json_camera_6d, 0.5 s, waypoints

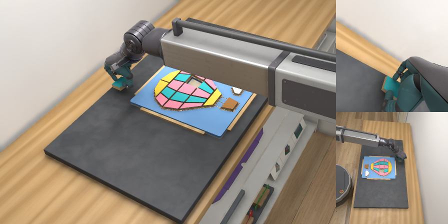R -142 -84 1255, 8 73 68, -71 -43 56, 8, tips 17 26 104, 18 68 105, 7 31 73, -8 28 66, -17 31 57. Base. Camera 830, -8 -73 -68
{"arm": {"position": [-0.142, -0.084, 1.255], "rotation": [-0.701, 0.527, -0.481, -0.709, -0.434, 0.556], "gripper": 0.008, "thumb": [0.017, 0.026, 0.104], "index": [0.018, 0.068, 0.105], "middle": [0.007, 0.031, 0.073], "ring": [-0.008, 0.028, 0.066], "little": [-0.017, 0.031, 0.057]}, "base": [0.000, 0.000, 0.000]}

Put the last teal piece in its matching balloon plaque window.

{"arm": {"position": [-0.059, -0.097, 1.247], "rotation": [-0.169, 0.664, -0.728, -0.983, -0.057, 0.177], "gripper": 0.000, "thumb": [0.017, 0.030, 0.103], "index": [0.019, 0.062, 0.103], "middle": [0.007, 0.032, 0.070], "ring": [-0.008, 0.029, 0.063], "little": [-0.016, 0.031, 0.058]}, "base": [0.000, 0.000, 0.000]}
